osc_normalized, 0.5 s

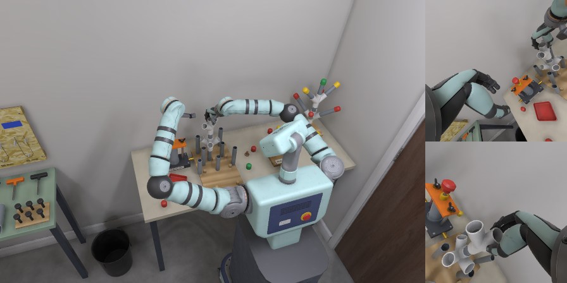R 566 157 311, 5 2 -100, 95 29 6, 23, tips 8 22 104, 21 58 105, 4 58 105. L 422 381 471, 0 0 -100, -100 0 0, 40, tips 13 -13 104, 18 -66 105, 4 -65 105. Base. Camera -575 557 1417, 65 -24 -72, -31 -95 3

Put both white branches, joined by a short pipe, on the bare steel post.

[-0.010, 0.005, -0.029, -0.017, -0.010, 0.000, 0.80, 0.000, 0.000, 0.000, 0.000, 0.000, 0.000, 0.000, 0.000, 0.000, 0.000, 0.000, 0.000, 0.000, 0.000, 0.000, 0.02, 0.000, 0.000, 0.000, 0.000, 0.000, 0.000, 0.000, 0.000, 0.000, 0.000, 0.000, 0.000]
